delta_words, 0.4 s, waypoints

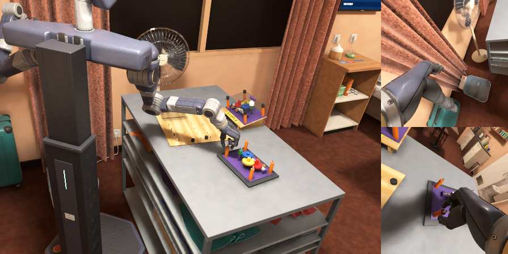R 266 849 1263, 0 100 0, 99 0 11, 11, tips 15 28 124, 15 65 125, 7 43 73, -10 40 66, -22 39 59. L -733 599 1650, 0 100 0, -28 0 -96, 96, tips 15 12 123, 21 -106 124, 4 -106 125, -13 -107 122, -28 -104 102. Base. Camera 924, 5 52 86, 99 -10 0

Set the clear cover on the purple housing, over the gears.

R up 27 tipaway 0 open 1t500500500i500499500m500500501r500500500l500500501 L right 0 tipaway 0 B500500500
